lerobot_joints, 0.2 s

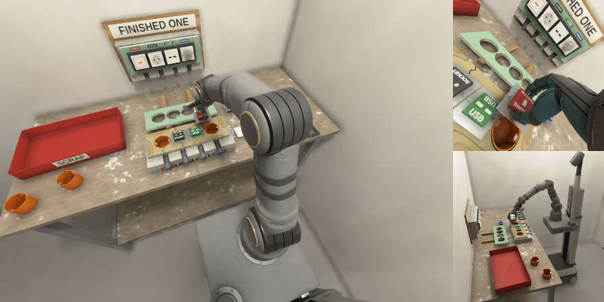R joints 3 16 8 104 -12 24 14, 554 42 130, 0 0 -100, 100 -1 0, 38, tips 13 13 104, 20 64 105, 6 64 105. Torso joints 530. Base. Camera 7 134 641, 54 -20 -82, -34 -94 0
{"j1.pos": 2.8, "j2.pos": 15.8, "j3.pos": 8.0, "j4.pos": 104.2, "j5.pos": -11.7, "j6.pos": 23.8, "j7.pos": 13.9, "grip.pos": 48, "thumb_x.pos": 12.8, "thumb_y.pos": 13.1, "thumb_z.pos": 104.4, "index_x.pos": 19.8, "index_y.pos": 64.0, "index_z.pos": 105.4, "middle_x.pos": 5.8, "middle_y.pos": 64.1, "middle_z.pos": 105.5, "t1.pos": 530.2, "forward.pos": 0.0, "left.pos": 0.0, "turn_left.pos": 0.0}

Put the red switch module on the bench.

{"j1.pos": 16.0, "j2.pos": 18.7, "j3.pos": 12.5, "j4.pos": 100.7, "j5.pos": -1.9, "j6.pos": 24.4, "j7.pos": -3.6, "grip.pos": 28, "thumb_x.pos": 14.7, "thumb_y.pos": 37.7, "thumb_z.pos": 98.5, "index_x.pos": 18.7, "index_y.pos": 51.9, "index_z.pos": 103.3, "middle_x.pos": 5.4, "middle_y.pos": 51.9, "middle_z.pos": 102.3, "t1.pos": 530.2, "forward.pos": 0.0, "left.pos": 0.0, "turn_left.pos": 0.0}
